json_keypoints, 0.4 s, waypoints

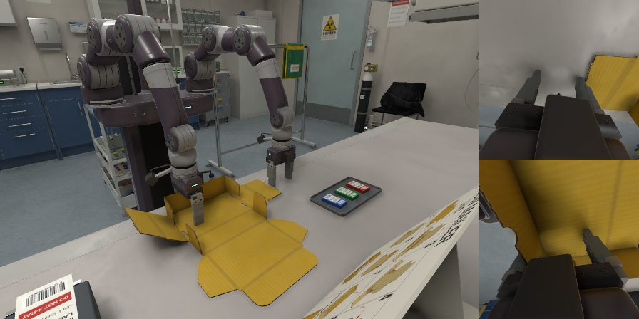R 466 -102 16, -1 0 -100, 100 2 -1, 91. L 490 244 18, 0 2 -100, -3 -100 -2, 70. Base. Camera 1037 -339 428, -74 55 -39, 60 80 -3
{"right": {"points": [466.6, -101.9, 135.7, 410.0, -102.8, 16.2, 521.2, -100.8, 15.3]}, "left": {"points": [490.1, 241.4, 137.6, 488.3, 198.6, 16.8, 490.7, 288.6, 18.4]}, "base": [0.0, 0.0, 0.000]}

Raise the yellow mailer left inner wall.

{"right": {"points": [466.3, -101.6, 119.5, 407.1, -102.6, 1.5, 517.5, -100.7, -2.3]}, "left": {"points": [491.4, 232.9, 131.7, 489.4, 190.1, 10.9, 491.8, 280.1, 12.6]}}
